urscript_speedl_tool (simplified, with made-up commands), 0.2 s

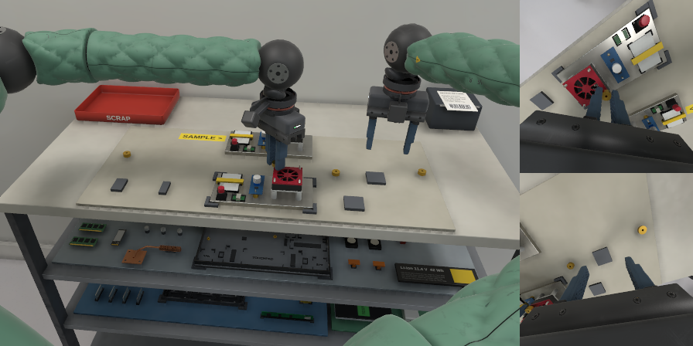R 275 475 779, 0 100 0, 97 0 -23, 66. L 36 494 745, 0 100 0, -63 0 78, 16. Camera 569, 0 58 82, 100 -1 0

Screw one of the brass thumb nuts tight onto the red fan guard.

right: speedl(in_tool([0.000, 0.001, 0.000, 0.00, 0.00, 0.00]), a=5)
right: rq_move(103)
left: speedl(in_tool([0.000, 0.000, 0.000, 0.00, 0.00, 1.83]), a=5)
left: rq_move(237)
